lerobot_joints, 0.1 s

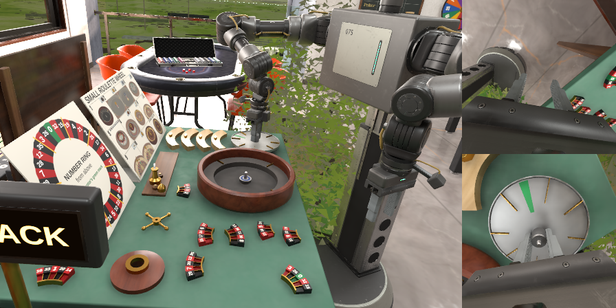R joints 89 28 -119 130 -67 -19 -118, 362 -209 44, 0 0 -100, -80 -59 0, 28. L joints 103 68 -120 135 -73 -9 68, 342 402 106, 0 0 -100, 100 7 0, 49. Torso joints 753. Base. Camera 941 837 557, -37 -81 -45, -92 38 6
{"right_j1.pos": 89.4, "right_j2.pos": 28.5, "right_j3.pos": -118.7, "right_j4.pos": 130.1, "right_j5.pos": -67.5, "right_j6.pos": -18.5, "right_j7.pos": -118.4, "right_grip.pos": 25, "left_j1.pos": 103.1, "left_j2.pos": 67.6, "left_j3.pos": -120.4, "left_j4.pos": 134.6, "left_j5.pos": -73.3, "left_j6.pos": -9.1, "left_j7.pos": 68.4, "left_grip.pos": 45, "t1.pos": 753.5, "forward.pos": 0.0, "left.pos": 0.0, "turn_left.pos": 0.0}

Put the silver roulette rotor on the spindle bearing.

{"right_j1.pos": 93.9, "right_j2.pos": 27.1, "right_j3.pos": -116.3, "right_j4.pos": 132.1, "right_j5.pos": -69.2, "right_j6.pos": -13.3, "right_j7.pos": -116.1, "right_grip.pos": 0, "left_j1.pos": 103.0, "left_j2.pos": 67.6, "left_j3.pos": -120.4, "left_j4.pos": 134.6, "left_j5.pos": -73.3, "left_j6.pos": -9.1, "left_j7.pos": 68.3, "left_grip.pos": 45, "t1.pos": 753.6, "forward.pos": 0.0, "left.pos": 0.0, "turn_left.pos": 0.0}
